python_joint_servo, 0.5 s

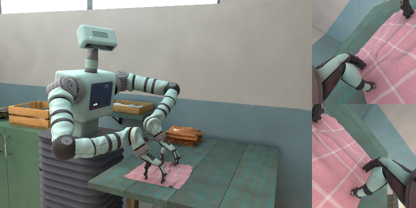R joints 39 45 -51 115 47 -92 91, 471 -151 812, 0 0 -100, 100 5 0, 62, tips 13 2 104, 17 77 106, 4 78 105. L joints 87 35 -104 110 60 -86 141, 455 52 812, 0 0 -100, -100 -5 0, 51, tips 13 -9 105, 18 -72 105, 3 -72 105. Torso joints 246. Base. Camera 944 -1212 1324, -40 90 -16, 91 41 3
right.servo_j([0.686, 0.792, -0.891, 1.999, 0.827, -1.599, 1.587])
right.gripper.move(0.062)
right.move_thumb(0.013, 0.002, 0.104)
right.move_index(0.017, 0.077, 0.106)
right.move_middle(0.004, 0.078, 0.105)
left.servo_j([1.515, 0.617, -1.817, 1.912, 1.041, -1.498, 2.463])
left.gripper.move(0.051)
left.move_thumb(0.013, -0.009, 0.105)
left.move_index(0.018, -0.072, 0.105)
left.move_middle(0.003, -0.072, 0.105)
torso.move(0.246)
base.move(0.000, 0.000, 0.000)

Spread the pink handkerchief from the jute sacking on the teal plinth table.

right.servo_j([0.688, 0.790, -0.893, 1.989, 0.834, -1.593, 1.581])
right.gripper.move(0.063)
right.move_index(0.017, 0.076, 0.106)
right.move_middle(0.004, 0.079, 0.106)
left.servo_j([1.512, 0.617, -1.817, 1.906, 1.043, -1.490, 2.456])
left.gripper.move(0.048)
left.move_thumb(0.013, -0.010, 0.105)
left.move_index(0.018, -0.069, 0.105)
left.move_middle(0.003, -0.069, 0.105)
